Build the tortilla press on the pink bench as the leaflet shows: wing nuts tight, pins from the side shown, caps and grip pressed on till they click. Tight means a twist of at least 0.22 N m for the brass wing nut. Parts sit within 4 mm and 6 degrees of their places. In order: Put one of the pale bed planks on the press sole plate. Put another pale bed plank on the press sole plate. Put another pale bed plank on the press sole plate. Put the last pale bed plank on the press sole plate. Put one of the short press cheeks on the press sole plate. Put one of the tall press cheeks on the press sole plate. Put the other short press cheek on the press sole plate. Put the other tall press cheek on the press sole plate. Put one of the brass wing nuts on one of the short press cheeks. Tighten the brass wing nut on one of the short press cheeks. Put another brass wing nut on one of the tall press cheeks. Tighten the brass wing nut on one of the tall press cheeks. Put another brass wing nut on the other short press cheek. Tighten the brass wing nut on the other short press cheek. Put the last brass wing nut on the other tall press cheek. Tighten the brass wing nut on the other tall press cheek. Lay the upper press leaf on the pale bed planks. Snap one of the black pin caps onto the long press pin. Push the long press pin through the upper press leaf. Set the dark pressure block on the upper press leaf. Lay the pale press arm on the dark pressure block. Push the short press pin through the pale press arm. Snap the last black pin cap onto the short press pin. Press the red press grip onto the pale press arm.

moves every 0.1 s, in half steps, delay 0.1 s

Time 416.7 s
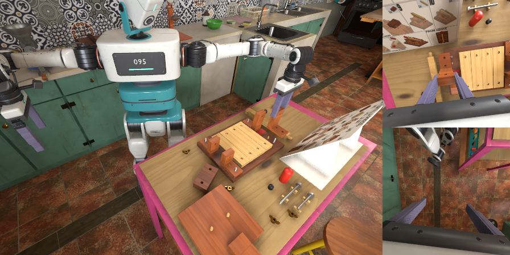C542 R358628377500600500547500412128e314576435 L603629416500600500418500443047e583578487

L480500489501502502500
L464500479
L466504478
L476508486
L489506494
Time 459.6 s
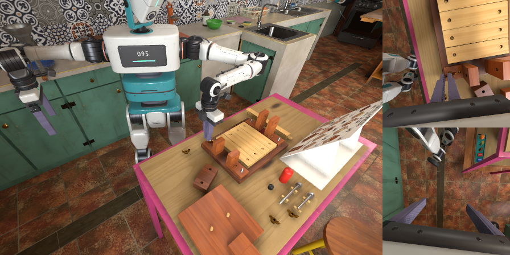C542 R358627397500600500549500413128e312576454 L523652400503600499554498416009e577584450

L485522496503524507500
L485522496501524508500
L500502496500494500500
hold
hold
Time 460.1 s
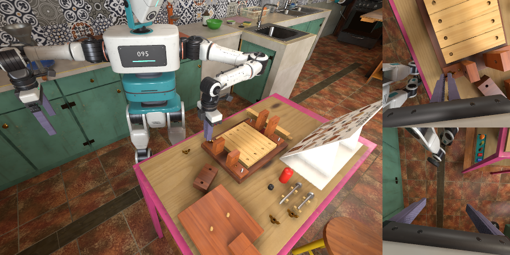C542 R358628397500600500549500413128e312577454 L523652400504600500547498412009e577584450

hold
hold
L498502496501514502500
L500502496501526502500
L498502496501528502500
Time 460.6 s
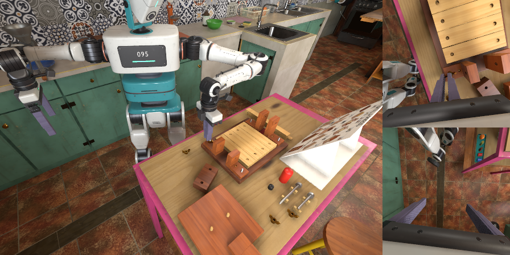C542 R358627397500600500549500413128e312576454 L523652400504600500544498410009e577584450

L498502495500526500500
L498502495500526500500
L498502495501526502500
L498504495501524502500
L499504494501524502500
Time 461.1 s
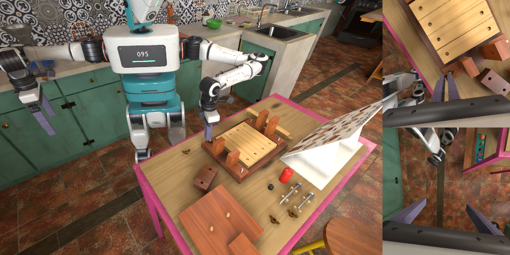C542 R358627397500600500549500413128e312576454 L523652401504600500520499402009e577584450

L499504494501526502500
L499504492501524502500
L499504492498524501500
L501504493498524501500
L507506506504522498500
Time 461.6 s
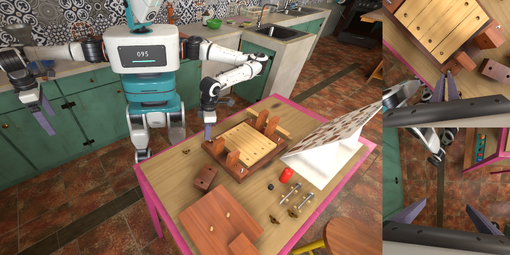C542 R358628397500600500549500413128e312576454 L522651399503600498500498400006e577584450

L507506510505522498500
R503498501 L508506512505522498500
R502500499 L509506509504522498500
L506506508504524498500
R501500502 L508506508505524498500e498494496
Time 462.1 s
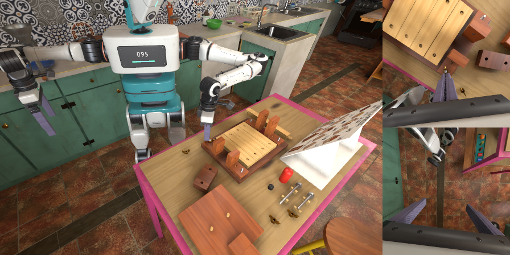C542 R358628397500600500549500413128e312576454 L522651399502600498478499402003e577584450

L507506506504522498500
L507506506503522497500
L506506504503522497500
L506506504504524498500
L505506502502524499500
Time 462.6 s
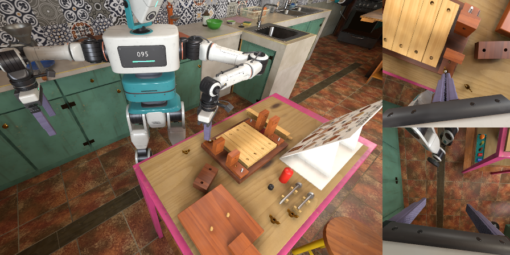C542 R358628397500600500549500413128e312576454 L522651400503600499458501409002e577583450

L504506500502524499500
L504506500502524499500
L504506498500524500500
L504506498499524498500
L503506497499524498500
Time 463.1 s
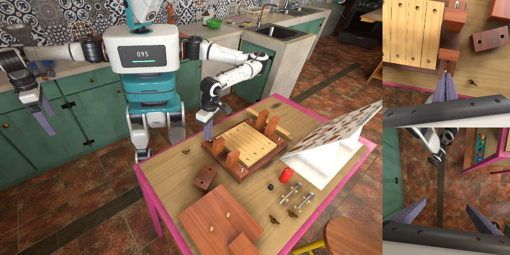C542 R358628397500600500549500413128e312576454 L523651400503600500439502421002e577583450

L500506496500524500500
L500506496500524500500
L499506494500524500500
L499506494498524501500
L499506492498518501500
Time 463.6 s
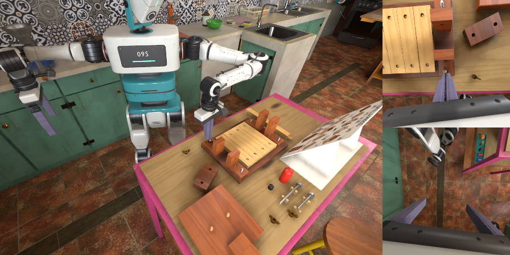C542 R358628397500600500549500413128e312576454 L523651401504600501424503435003e577583450

L497506493498512501500
L496506491498510501500
L496506491498510501500
L496506491496510502500
L496506491497510503500
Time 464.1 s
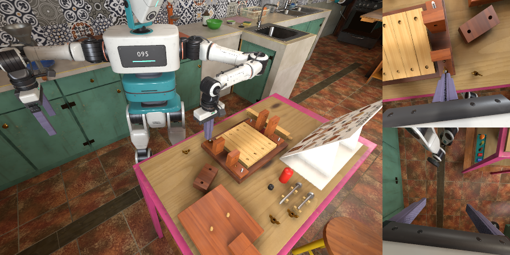C542 R358628397500600500549500413128e312576454 L524651401504600501417504444003e577583450

L496506491497510503500
L495506489498510501500
L495506489498510501500
L493506490496510502500
L493506490496510502500
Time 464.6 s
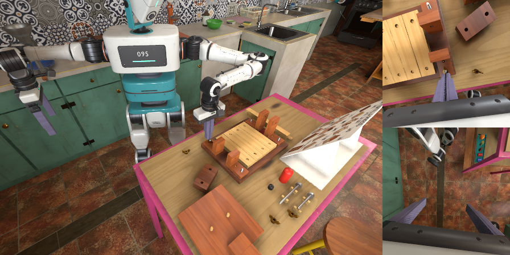C542 R358627397500600500549500413128e312576454 L524651401504600502414505450003e577583450

L493506490497512503500
L493506490497518503500
L492506488497524503500
L492506488497526503500e500496500
L491506489497526503500e500496500
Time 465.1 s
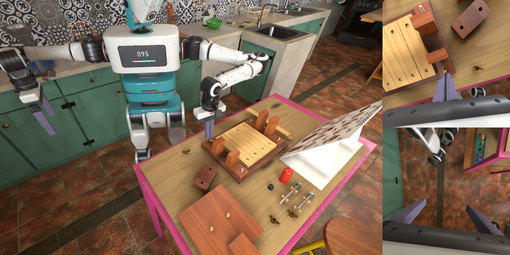C542 R358627397500600500549500413128e312576454 L524651401505600502408505461003e577583450

L490506487497526503500e499498498
L490506487497526503500
L487506486495526504500
L487506486495526504500
L485506487495522504500
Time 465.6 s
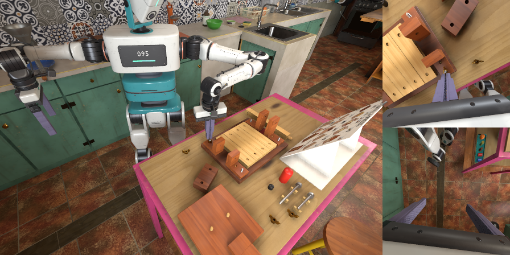C542 R358627397500600500549500413128e312576454 L525651402505600502402506481003e577582450

L485506485495516504500
L485506485496512506500
L483506486496512506500
L484504488495512504500
L484504488495512504500
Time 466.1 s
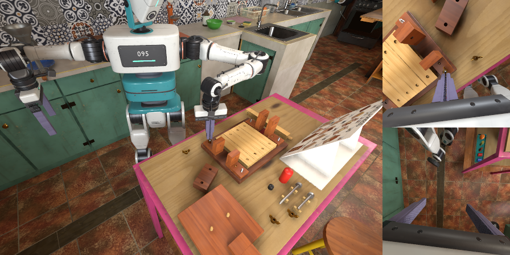C542 R358627397500600500549500413128e312576454 L525651401505600502400506492003e577582450

L484504488496512506500
L484504489496512506500
L483504490496512506500
L482504488497512503500
L482504488498512505500
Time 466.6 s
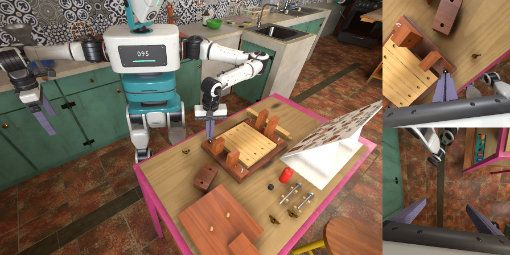C542 R358627397500600500549500413128e312576454 L525651401505600501400505500003e577582450

L482504488496512506500
L483504492496512506500
L483504492496512506500
L483504492498512505500
L483504492498512505500
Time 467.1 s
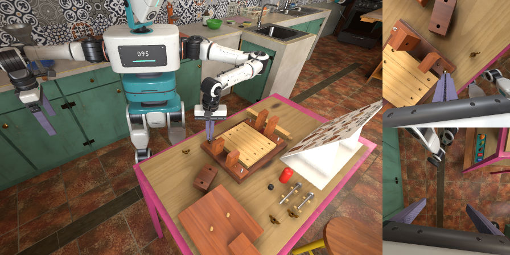C542 R358627397500600500549500413128e312576454 L525652401505600501400505508003e577582450

L483504492498512505500
L482504493498512505500
L482504493498518505500
L482504493498524505500
L482504493498526505500
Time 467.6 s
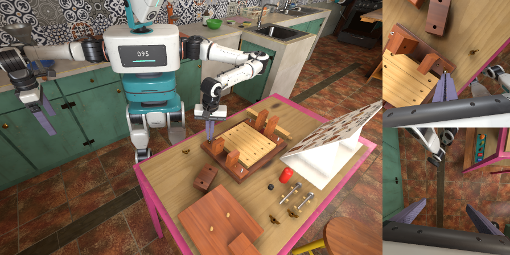C542 R358627397500600500549500413128e312576454 L525652401506600501401506516003e577582450

L480504494499528507500
L479504492499528507500
L478504495499526507500
L478504495498518505500
hold
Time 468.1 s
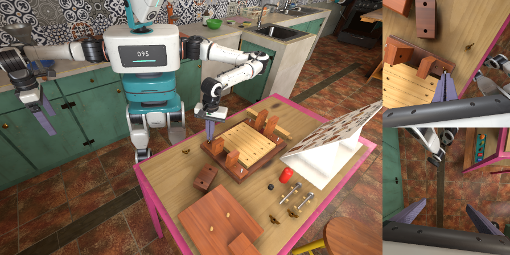C542 R358627397500600500549500413128e312576454 L526652400506600501407505536003e577582450

L479504496
L479504496499506507500
hold
hold
L497500499500500500500
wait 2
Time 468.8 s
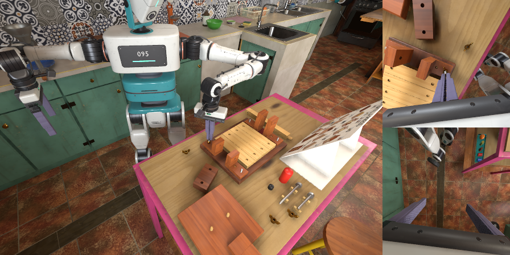C542 R358628397500600500549500413128e312576454 L526652400506600501408506538003e577582450

hold
L500500500500500500500
hold
hold
hold
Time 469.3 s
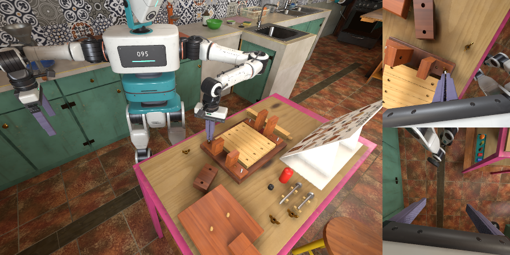C542 R358628397500600500549500413128e312576454 L526652400506600500407505537003e577583451

L500500500502500499525
hold
hold
hold
hold
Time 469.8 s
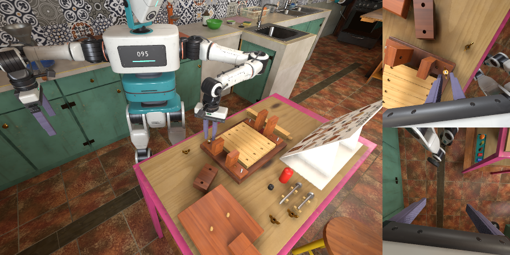C542 R358628397500600500549500413128e312576454 L526652400506600501407505537028e577583450

hold
hold
L493496499498502501500
L484488498498506505500
L484480498498506505500
L493476499499502503500
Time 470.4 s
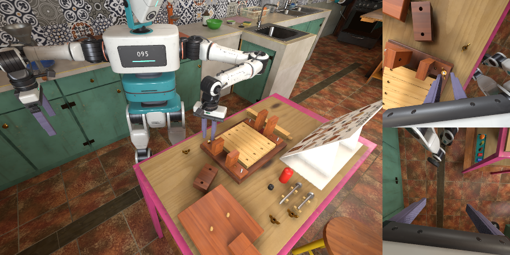C542 R358628397500600500549500413128e312576454 L524650400504600500408504540028e577582450

L498482501498472501500
L500492500498430501500
L500500500498406501500
L500500500498398501500
L500500500496396500500e500498500
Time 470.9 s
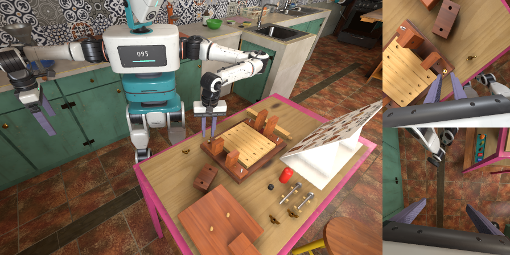C542 R358628397500600500549500413128e312576454 L523647400503600500401503487028e577582450

L500500500496398500500
L500500500496398500500
L502502499498398501500
L500502500498398501500e498494496
L500500500496396502500
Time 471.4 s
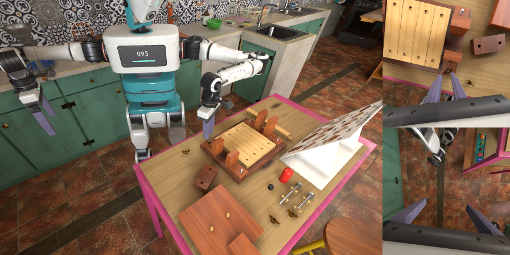C542 R358628397500600500549500413128e312576454 L523647400503600500455501410028e577582450

L500498500496396500500
L500500500497398499500
L500500500498398501500
L500500500496398502500
L500500500496398500500
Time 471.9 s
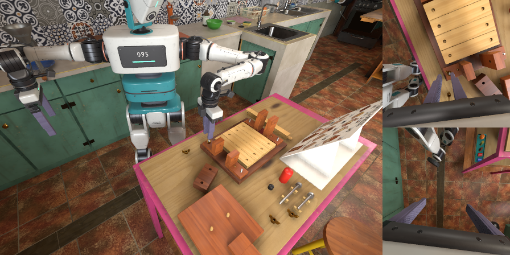C542 R358628397500600500549500413128e312577454 L523647400503600500550498413028e577582450

L500500500497398499500e498496496
L500504500498424501500
L500508500498466501500
L500514500
L500518500
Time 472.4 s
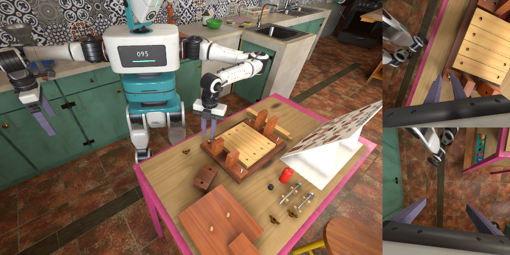C542 R358628397500600500549500413128e312576454 L523648400504600499592496460028e577582450

L500518500
L500514500
L498510501
L498506501
L500502500
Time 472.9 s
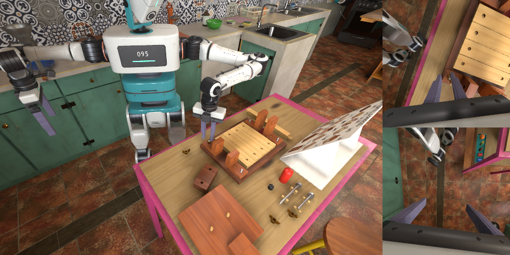C542 R358628397500600500549500413128e312576454 L523652400504600499592497460028e577584450

hold
L500500500500500500472
hold
L500500500
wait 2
R496500500 L484502503
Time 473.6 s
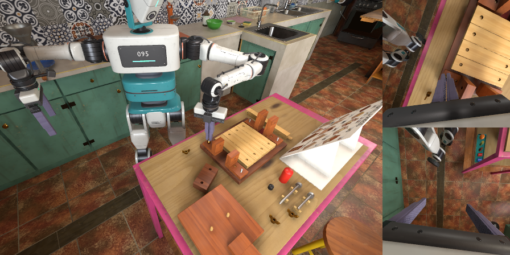C542 R358628397500600500549500413128e312576454 L525652399505600499592495461003e577584451

hold
hold
L482502504502504505500
L482502504502516505500
R498502501 L482502504502530504500
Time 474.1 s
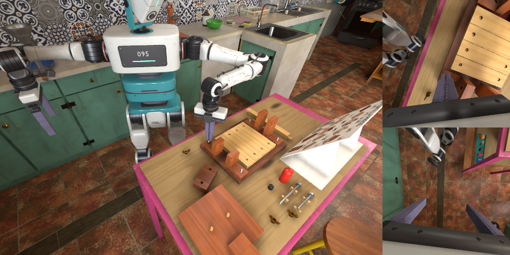C542 R358627397500600500549500413128e312576454 L525652399505600499591495460003e577584451

L482502504504544505500
R500502500 L482502504504554505500
L480504504504560505500
L481504506504560505500
L481504506504558505500
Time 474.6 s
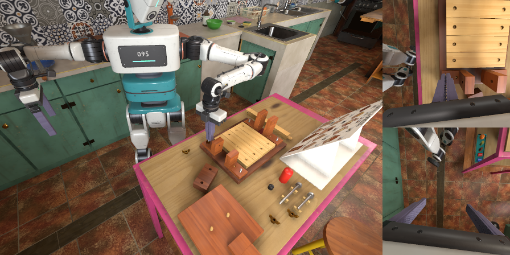C542 R358628397500600500549500413128e312576454 L525652399505600498566495425003e577584451

L482504508506560504500e498492495
L482504508506560504500e498492495
L482504508506558504500
L482504508506560504500
L484504507506558504500
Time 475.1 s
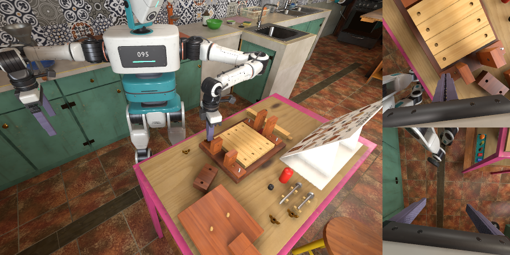C542 R358628397500600500549501413128e312577454 L525652399505600498521497402003e577583451

L484504509503544503500
L484504509503530503500
L484504509504524505500
L486504508504524505500
L494504507505522502500
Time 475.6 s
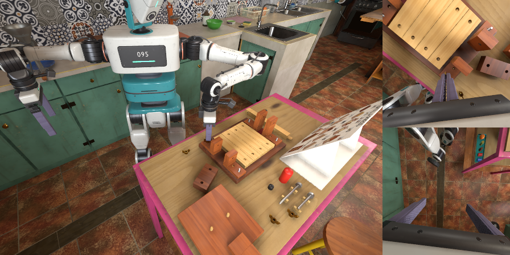C542 R358628397500600500549500413128e312576454 L524651399504600498489499401003e577583450

L494504507504524500500
L494504505504536500500
L495504504504548500500
L496504506503542503500
L495504504503530503500
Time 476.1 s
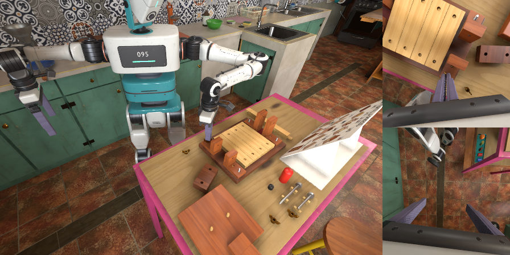C542 R358628397500600500549500413128e312576454 L524651399504600499459501409004e577583450

L495506504503524501500
L500500500500498500500
hold
hold
hold
